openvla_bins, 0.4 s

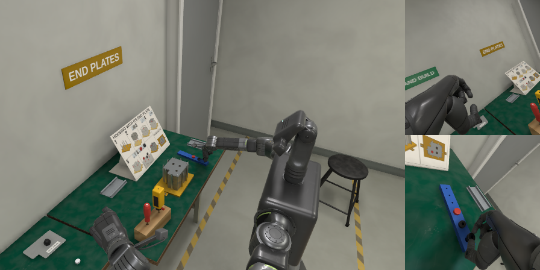R 14 153 1805, -7 84 54, -14 -54 83, 7, tips 17 31 107, 18 61 108, 6 44 64, -10 41 57, -21 41 51. L -262 263 838, -28 28 92, 55 83 -9, 7, tips 18 -31 106, 18 -63 108, 6 -44 74, -10 -40 66, -21 -39 60. Base. Camera 1138, 7 -84 -54

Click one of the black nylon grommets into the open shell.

101 103 80 126 111 117 0 128 128 128 128 128 128 128 128 128 127 129 128 128 129 128 128 128 128 128 128 128 19 128 128 128 128 128 128 128 128 128 128 128 128 128 128 128 128 128 128
